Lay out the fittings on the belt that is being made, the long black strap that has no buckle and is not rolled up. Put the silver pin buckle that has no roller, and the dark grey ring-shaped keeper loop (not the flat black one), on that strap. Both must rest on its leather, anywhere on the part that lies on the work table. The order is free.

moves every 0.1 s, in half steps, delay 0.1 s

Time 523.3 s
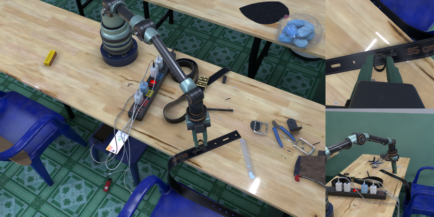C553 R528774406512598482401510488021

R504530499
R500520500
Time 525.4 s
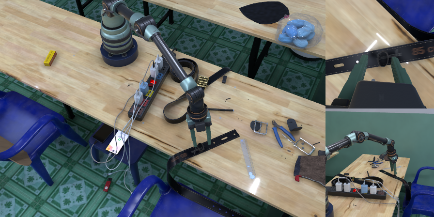C553 R532768409515597479403511480051

R568490531486470497510
R574498536485466495500
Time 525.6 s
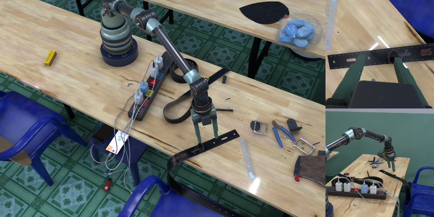C553 R537767412518596477405511472061

R574500536483466496510
R576500535483468496500
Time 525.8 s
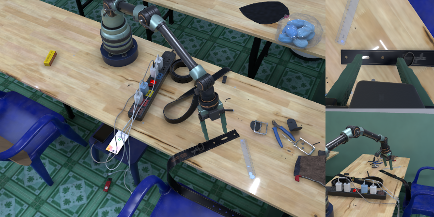C553 R545767415523594474409510459071

R577498537483468496508
R577498537483468496500
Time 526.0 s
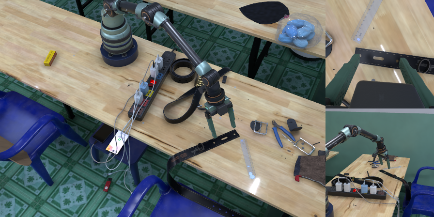C553 R553767419528592471415509447079

R577498537483468494500
R572500536483470494500
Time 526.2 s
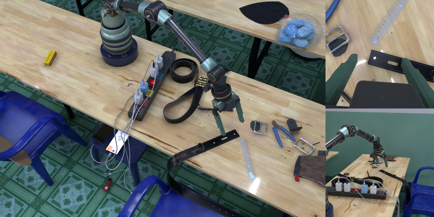C553 R562767423533589469423506437079

R570500535483472496500
R563498529486474497500
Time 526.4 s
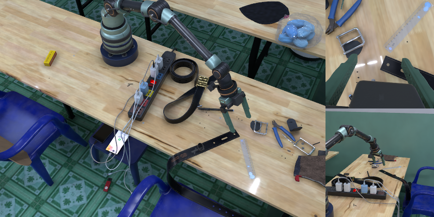C553 R569767427538586467431503428079

R553498526486478497500
R545498523488482496500
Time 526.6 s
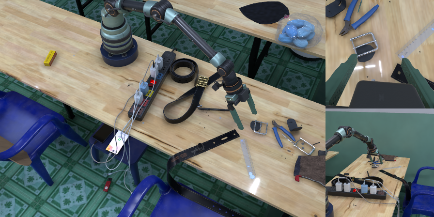C553 R576766430542584466438500422079

R535500518492486497500
R521500511
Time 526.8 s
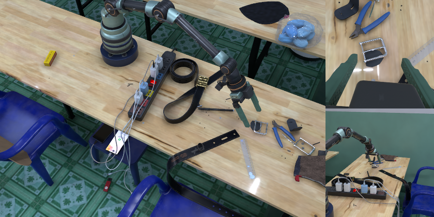C553 R580766432546582465443497418079

hold
R501500502500500500500
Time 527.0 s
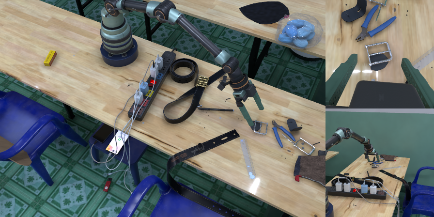C553 R582766433546582465444497417079

hold
R502502499499500498500
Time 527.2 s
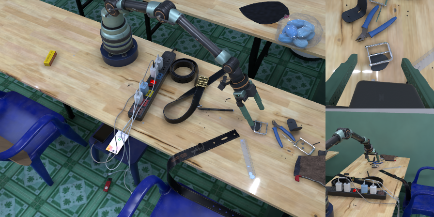C553 R582766433546582466444497417079

R510512492496500495500
R519524484493500492500
